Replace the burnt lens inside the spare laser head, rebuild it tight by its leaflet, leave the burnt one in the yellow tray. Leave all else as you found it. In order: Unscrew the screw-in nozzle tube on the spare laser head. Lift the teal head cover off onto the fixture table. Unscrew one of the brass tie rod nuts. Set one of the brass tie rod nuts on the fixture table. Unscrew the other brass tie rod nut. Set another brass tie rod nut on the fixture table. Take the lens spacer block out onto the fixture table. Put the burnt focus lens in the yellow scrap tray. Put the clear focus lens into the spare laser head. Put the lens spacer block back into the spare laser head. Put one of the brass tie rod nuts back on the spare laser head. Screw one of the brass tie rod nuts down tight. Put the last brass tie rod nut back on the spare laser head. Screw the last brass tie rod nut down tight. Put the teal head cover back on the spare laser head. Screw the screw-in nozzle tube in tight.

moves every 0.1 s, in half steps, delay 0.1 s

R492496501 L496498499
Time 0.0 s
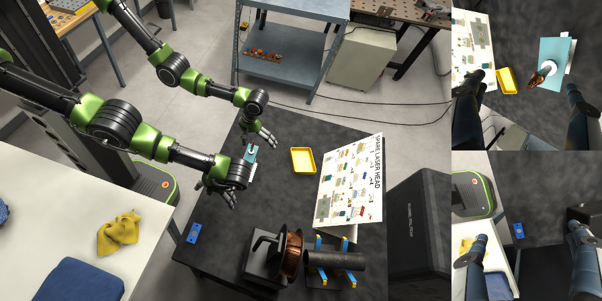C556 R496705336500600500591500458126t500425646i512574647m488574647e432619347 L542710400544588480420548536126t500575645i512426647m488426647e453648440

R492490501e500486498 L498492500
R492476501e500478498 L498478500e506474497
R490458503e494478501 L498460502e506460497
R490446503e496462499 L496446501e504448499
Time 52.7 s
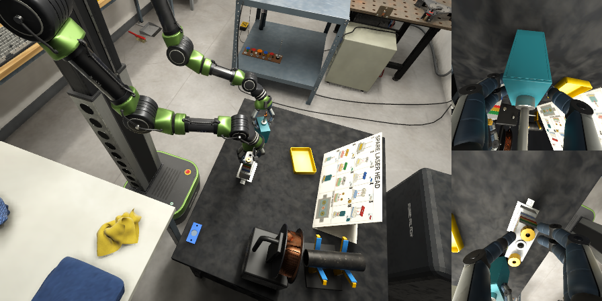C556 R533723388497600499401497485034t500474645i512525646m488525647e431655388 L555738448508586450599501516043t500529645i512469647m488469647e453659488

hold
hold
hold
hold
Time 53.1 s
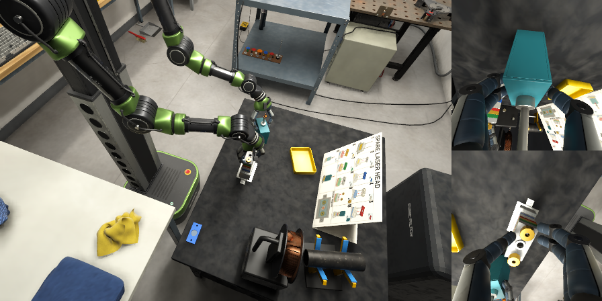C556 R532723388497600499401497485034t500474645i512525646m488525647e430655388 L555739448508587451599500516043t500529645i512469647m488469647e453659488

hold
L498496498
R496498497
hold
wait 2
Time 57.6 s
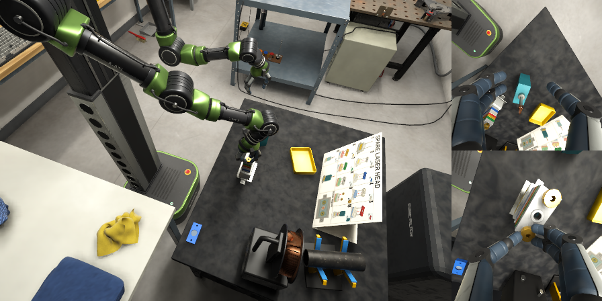C556 R532724387509600502592491538013t500484643i512515645m488513645e464631390 L544701478501600500592499539066t500542645i512459647m488459647e444661490

R502498502493348509500
R502498502495348507500
R500498502495346505500
R497498504498346502500
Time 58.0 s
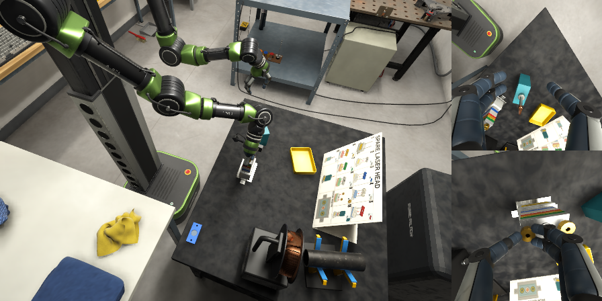C556 R532724387501600504518496598013t500484643i512515645m488513645e452642394 L544701478500600501592500539066t500542645i512459647m488459647e445661489

R497498504498346500500
R495498503498348498500
R495498503499348496500
R496498501499362496500
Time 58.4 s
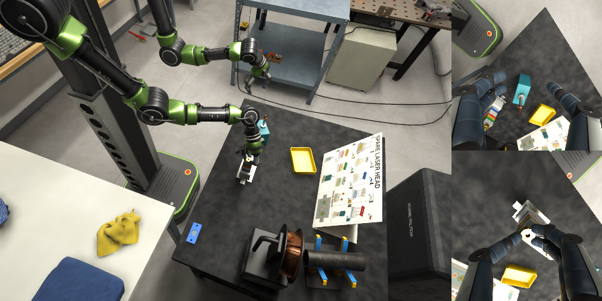C556 R533724387497600503435495576013t500484643i512515645m488513645e438651392 L544701478500600500592500539066t500542645i512459647m488459647e445661490

R496498501499378496500
R496498499499406496500
R496498499501428496500i500476488
R496498499500456498500
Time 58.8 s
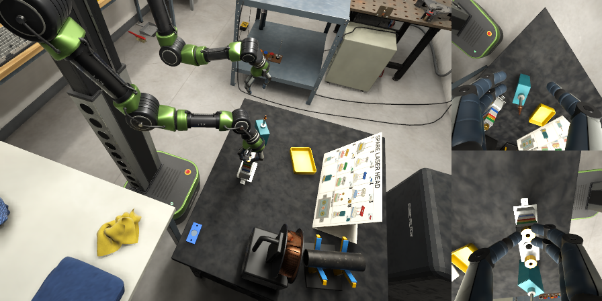C556 R533723388497600501403497526013t500484643i512515645m488513645e431654390 L544701478500600500592500539066t500542645i512459647m488459647e445661490

hold
hold
hold
hold
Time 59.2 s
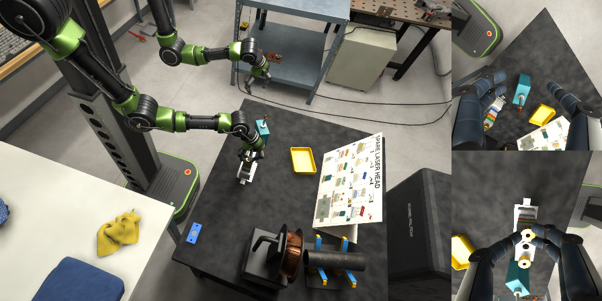C556 R533723388497600501401497516013t500484643i512515645m488513645e431655389 L544701478500600500592500539066t500542645i512459647m488459647e445661490

Rt500518492i500485494m500487495
R494496497t500503499i500497499m500498499
R494494497t500499500i500501500m500501500
R496494497500504500500t500498500i500502500m500502500
R496492497500526500500t500499500i500503500m500503500
R496492497500554500500t500500499
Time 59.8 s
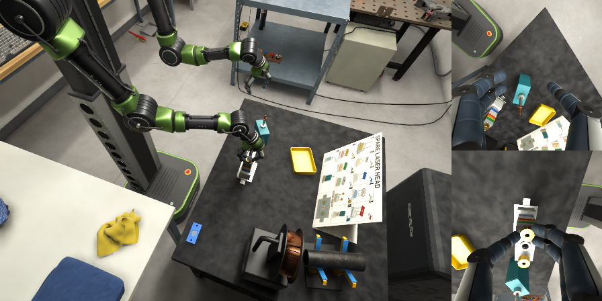C556 R532723388497600501402497518019t500480644i512517645m488516645e431655389 L544701478500600500592500539066t500542645i512459647m488459647e445661489

R496494499500590500500t500500499
R498496500500614500500
R498498500498634500500
R500498500498644500500
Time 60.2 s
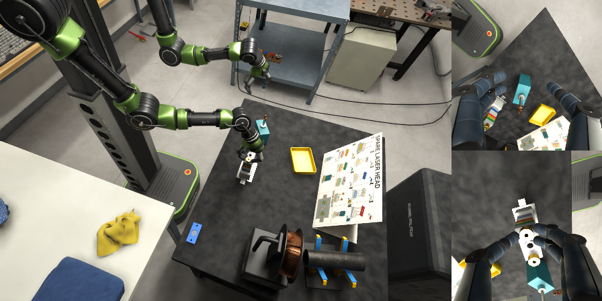C556 R532722387497600503423496564022t500480643i512519645m488517645e436652392 L544701478500600500592500539066t500542645i512459647m488459647e445661489

R498498500498648500500
R498496500498650500500t500501500
R496496499498650498500
R496496499501652496500t500502500
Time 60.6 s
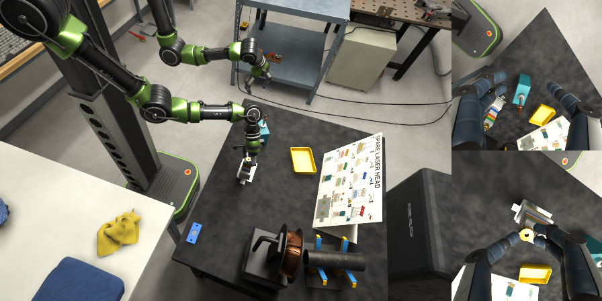C556 R532723388501600504499496600021t500480643i512519645m488517645e449644394 L544701478500600500592500539066t500542645i512459647m488459647e445661489

R494496499503652494500
R494496499505652493500
R494496499507650493500
R494496499509650493500t500502499
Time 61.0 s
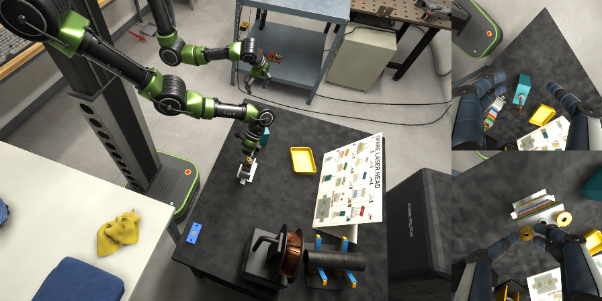C556 R532723388508600502577492564021t500480644i512519645m488517645e460635392 L544701478500600500592500539066t500542645i512459647m488459647e445661489

R496496499510650497500
R496498499512650502500
R498496500511650506500
R498498502511650508500
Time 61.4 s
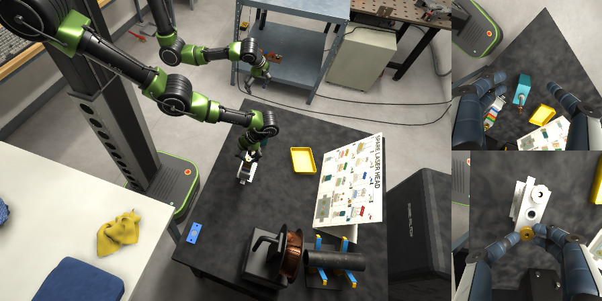C556 R532722388511599499599489492021t500480643i512519645m488517645e463632388 L544701478500600500592500539066t500542645i512459647m488459647e445661490

R500498500509650507500
R500498500507650509500
R500498500505652507500
R498498500503652505500
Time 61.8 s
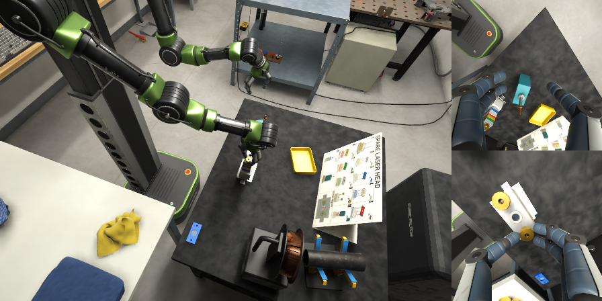C556 R532722388504600496558495418021t500480643i512519645m488517645e459636383 L544701478500600500592500539066t500542645i512459647m488459647e445661490

R498498500502652500500
R498498500502650498500
R498500500501652496500
R498500500501650496500t500501500
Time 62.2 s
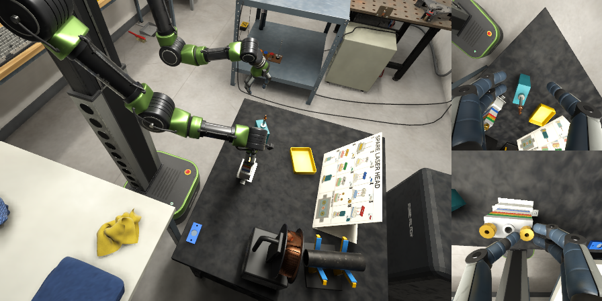C556 R532722388497600497473496404020t500481643i512519645m488517645e445647383 L544701478500600500592500539066t500542645i512459647m488459647e445661490

R498502500499638496500
R498502498499620496500
R500502498499594496500
R500502498499570496500
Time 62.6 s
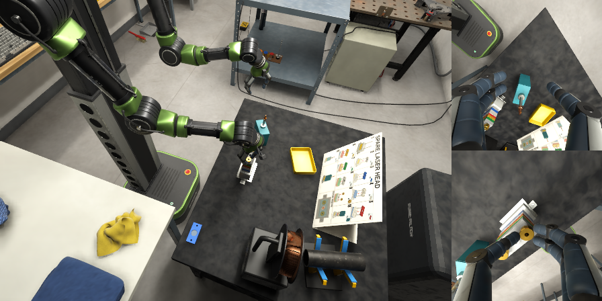C556 R532723388496600499408496461021t500480643i512519645m488517645e432654387 L544701478500600500592500539066t500542645i512459647m488459647e445661489

R498502500498542498500
hold
hold
R498498500500502500500
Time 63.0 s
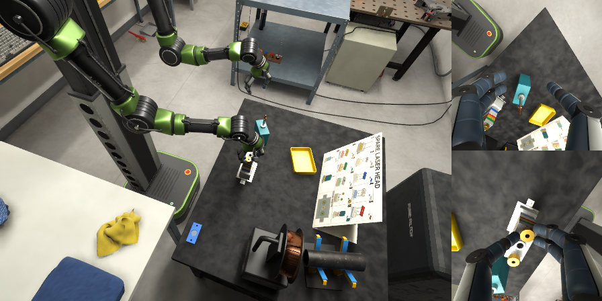C556 R532723388497600500401497484021t500481643i512519645m488518645e430655388 L544701478500600500592500539066t500542645i512459647m488459647e445661489

hold
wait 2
Rt500495502i500498501m500498501
hold
Ri500497501m500498501
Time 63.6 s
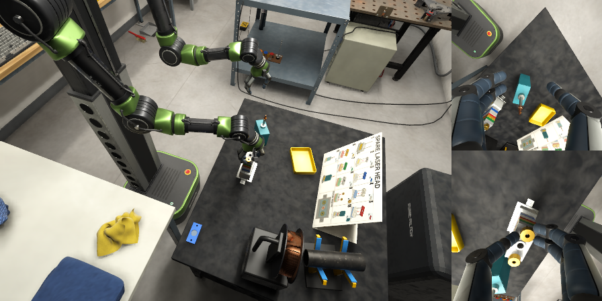C556 R532723388497600500401497485022t500479644i512518646m488517646e431655388 L544701478500600500592500539066t500542645i512459647m488459647e445661489

Rt500503499i500498499m500499499
Rt500521492i500486494m500486494
R498500500t500535481i500475487m500474487
Rt500536477i500471485m500470484
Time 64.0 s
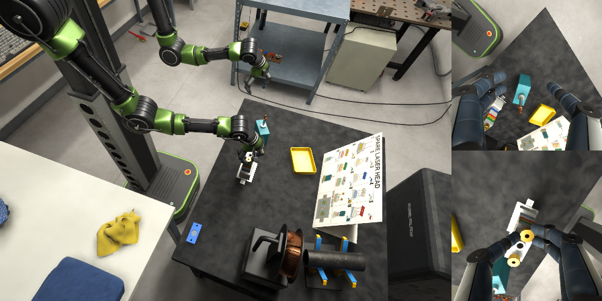C556 R532723388497600500401497485015t500482643i512514645m488515645e431655388 L544701478500600500592500539066t500542645i512459647m488459647e445661489

Rt500534478i500473486
R496498501500490500500t500534479i500472486m500469484
R496498501500464500500m500469483
R494500501500434500500
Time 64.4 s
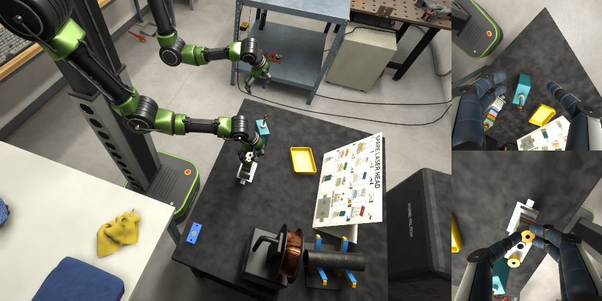C556 R532723387497600499402497479013t500484642i512513644m488514645e431655387 L544701478500600500592500539066t500542645i512459647m488459647e445661490

R494500501500402500500
R494500501502378498500
R494500501502362498500
R494500501504352499500t500533480i500474486m500470484
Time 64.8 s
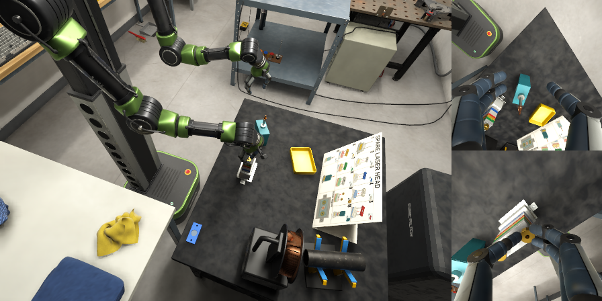C556 R532723388497600497434496425012t500484642i512512644m488514645e437652384 L544701478500600500592500539066t500542645i512459647m488459647e445661490

R494500501502348500500
R494500499502348500500
R494500499502348498500
R492500499501348496500
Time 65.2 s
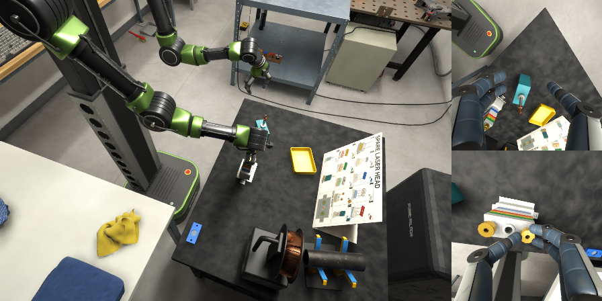C556 R532724388501600495504495400012t500484642i512512644m488514645e448645383 L544701478500600500592500539066t500542645i512459647m488459647e445661490

R492500497499348494500
R492500497495348493500
R492500497493348493500
R495500495491348495500t500532481i500475487
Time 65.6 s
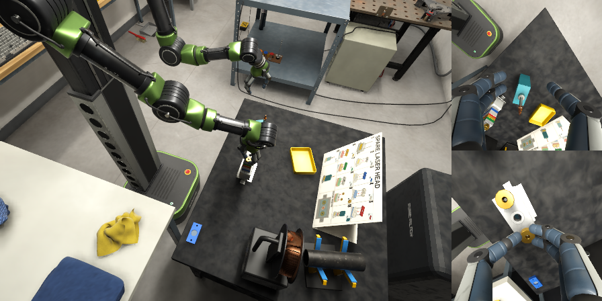C556 R532724388509600497580491440012t500484642i512512644m488514645e460635384 L544701478500600500592500539066t500542645i512459647m488459647e445661490

R497500495490348501500
R499500496489348505500
R499500496489348507500
R501500496491348507500
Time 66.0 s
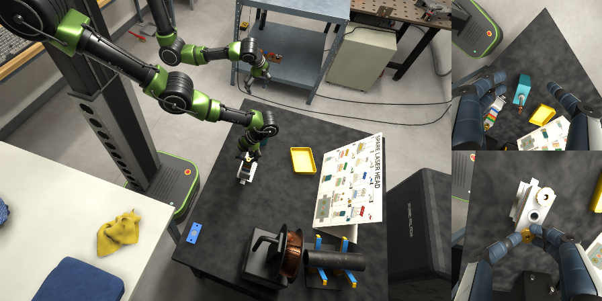C556 R532724388510599501597490524012t500484642i512512644m488514645e464631389 L544701478500600500592500539066t500542645i512459647m488459647e445661489

R501500496493348509500
R502500498492348511500
R502500498493348507500
R502500500495348503500
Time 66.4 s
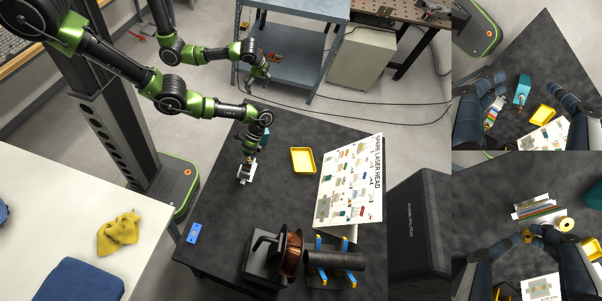C556 R532723387501600504533496594012t500484642i512512645m488514645e455639394 L544701478500600500592500539066t500542645i512459647m488459647e445661489

R500500500498346500500
R500500500498346498500
R500500502498346498500
R498500502499352496500
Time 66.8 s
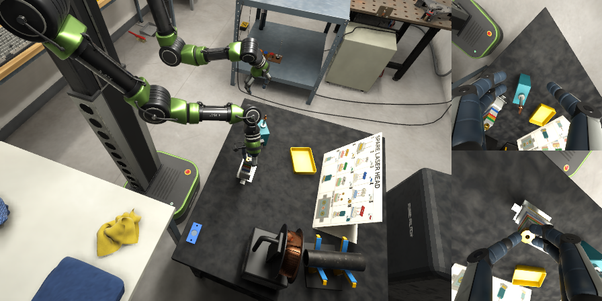C556 R532723387497600504448495585012t500484642i512512645m488514645e440650393 L544701478500600500592500539066t500542645i512459647m488459647e445661489

R498500502499366496500t500531482
R498500502499386496500
R498500502499412496500
R498500502501436496500
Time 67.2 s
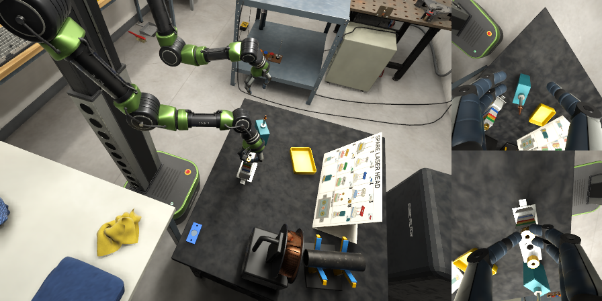C556 R532723387496600501405496531012t500484642i512512645m488514645e432654390 L544701478500600500592500539066t500542645i512459647m488459647e445661489

R498500502501462496500
hold
hold
hold
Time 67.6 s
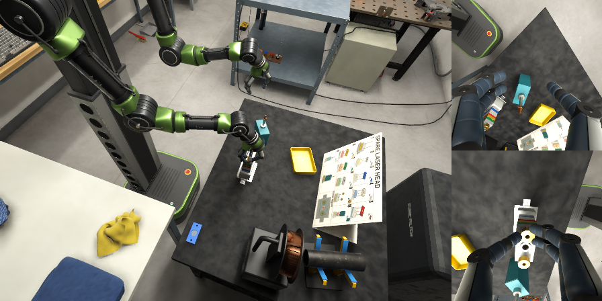C556 R532723387497600500401497515012t500484642i512512645m488514645e431655389 L544701478500600500592500539066t500542645i512459647m488459647e445661490

hold
Rt500523489i500482492m500478490
R496498501t500507498i500494498m500493498
R496496501t500499500i500501500m500501500
R498494502500506500500t500498500i500502500m500502500
R498494502500528500500t500499499i500502500m500502500
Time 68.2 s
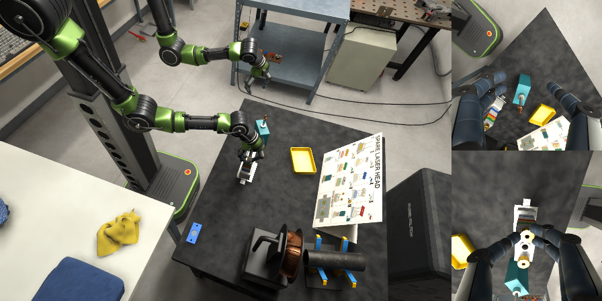C556 R532723387497600501401497515017t500481643i512514645m488515645e430655389 L544701478500600500592500539066t500542645i512459647m488459647e445661490

R498494500500556500500
R496494499500590500500m500501500
R498496500500614500500
R498498500498634500500
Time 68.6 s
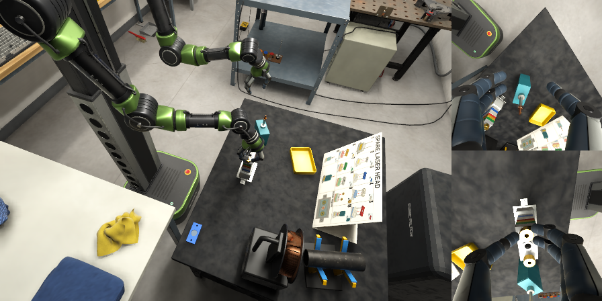C556 R532722388497600502409496541019t500480643i512515645m488517645e432654390 L544701478500600500592500539066t500542645i512459647m488459647e445661489

R498498500498644500500
R498498498498648500500
R498496498498650500500t500502500
R498496498498650500500
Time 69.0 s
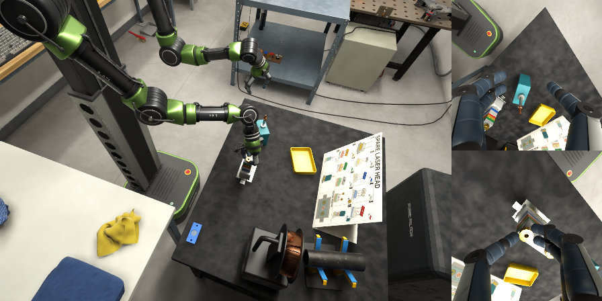C556 R532723388499600504466496594020t500479643i512515645m488517646e442649393 L544701478500600500592500539066t500542645i512459647m488459647e445661489

R496496499500652498500
R494496499503652494500
R492496499505652491500
R492496499507650491500t500502499
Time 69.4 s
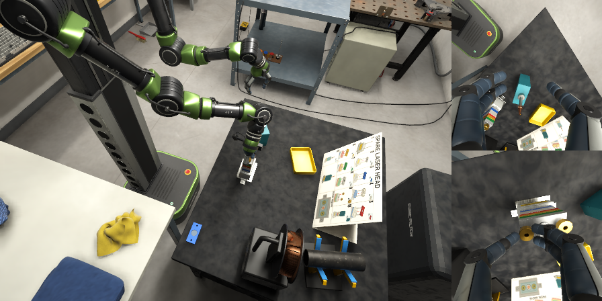C556 R532723388505600503551495586020t500480643i512516645m488517646e456638394 L544701478500600500592500539066t500542645i512459647m488459647e445661489

R494496499511650493500i500500499
R494496501512650498500
R496496499514652502500
R498498502513652506500
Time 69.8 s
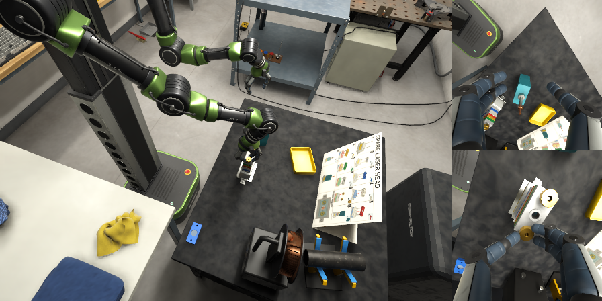C556 R532722387511599499599489504019t500481642i512516644m488517646e462633388 L544701478500600500592500539066t500542645i512459647m488459647e445661490

R500498502513652506500i500499500
R500498502511652508500
R500498502509652509500t500501500
R500498502507652507500t500501500
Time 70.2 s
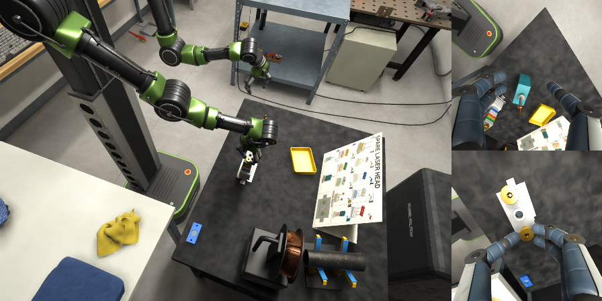C556 R532723388505600496566494425019t500481642i512516644m488517646e458637383 L544701478500600500592500539066t500542645i512459647m488459647e445661490

R500498500506652503500i500499500
R500498500504652499500
R500498500503652496500
R500498500503652496500
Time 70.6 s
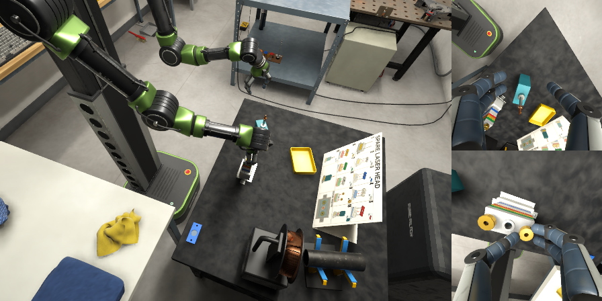C556 R532723388498600496485496401020t500480643i512516645m488517646e444647383 L544701478500600500592500539066t500542645i512459647m488459647e445661490

R500498500501650496500
R500500500501638496500
R500500500501622494500t500502499
R502502498501596494500
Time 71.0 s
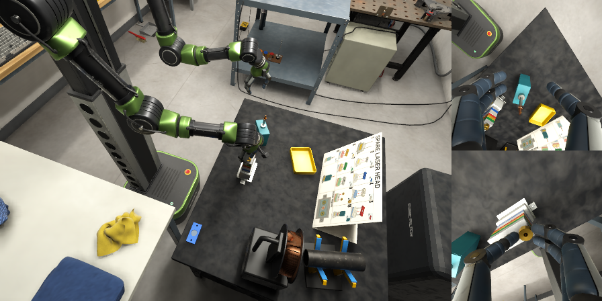C556 R532723388495600498421495439020t500479643i512516645m488517646e435653385 L544701478500600500592500539066t500542645i512459647m488459647e445661490

R500502498499570494500t500503499
R500502500499542496500
R498500500498522498500
hold
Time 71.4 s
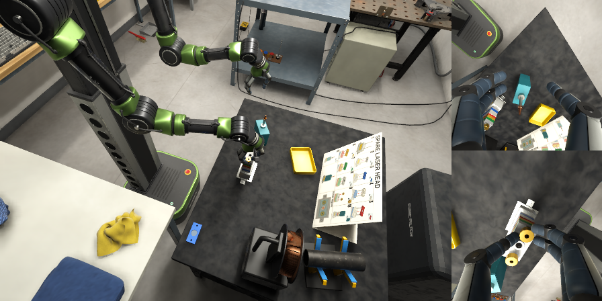C556 R532723388497600500402497483019t500480642i512516645m488517646e430655387 L544701478500600500592500539066t500542645i512459647m488459647e445661489

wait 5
R496500499i500500501
hold
hold
Rt500494503i500502501m500501501
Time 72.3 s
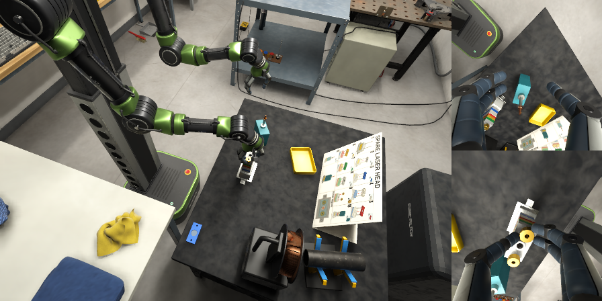C556 R532723388497600499401497485019t500480642i512516646m488517646e430655388 L544701478500600500592500539066t500542645i512459647m488459647e445661489

Rt500507499i500492498m500492498
Rt500524490i500480492m500479492
Rt500538477i500469483m500469484
R498498500500490500500
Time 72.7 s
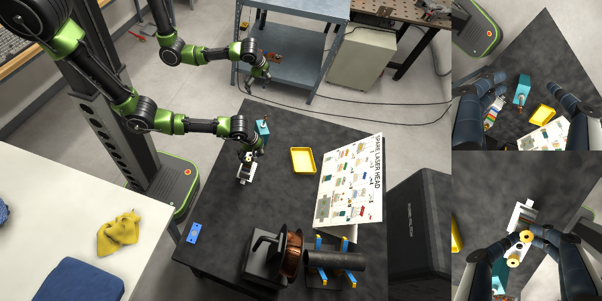C556 R532724388497600499401497485014t500482643i512513645m488513645e430655388 L544701478500600500592500539066t500542645i512459647m488459647e445661490

R496498499500464500500i500470484
R496498499502434500500t500534479m500473486
R496498499502402500500t500534480
R496498499502378500500i500471484m500474486
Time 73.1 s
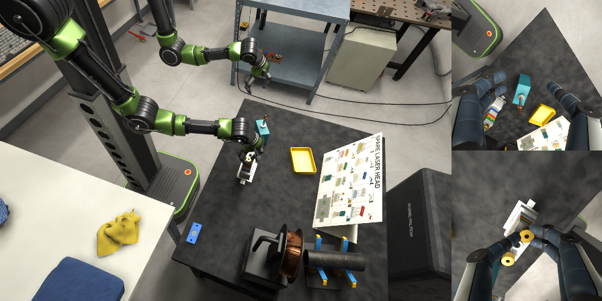C556 R532724388497600498411496455013t500482642i512513645m488512644e432654386 L544701478500600500592500539066t500542645i512459647m488459647e445661490

R496498499502362500500
R496498499502352498500
R496498499504348499500t500533481i500471485m500475487
R496496499504348499500
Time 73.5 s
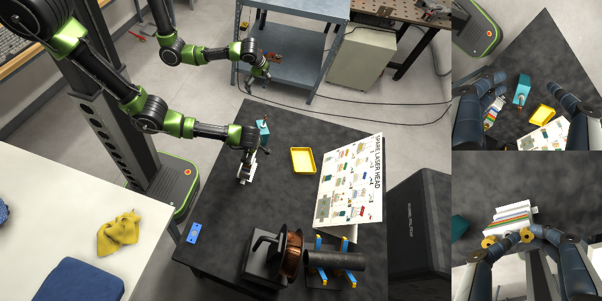C556 R532724388498600496462495408012t500483642i512513645m488512644e440650384 L544701478500600500592500539066t500542645i512459647m488459647e445661490

R496496499502348498500
R496496499501348496500
R494496499497348494500
R494496499495348491500
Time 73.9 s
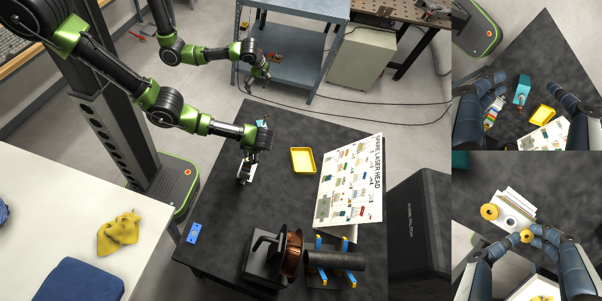C556 R532724388505600496556494418013t500483642i512513645m488512644e458637383 L544701478500600500592500539066t500542645i512459647m488459647e445661490

R494498499493348493500t500532482i500472485m500476488
R494498499491348495500
R496498499490348501500
R496496499489348505500t500531483
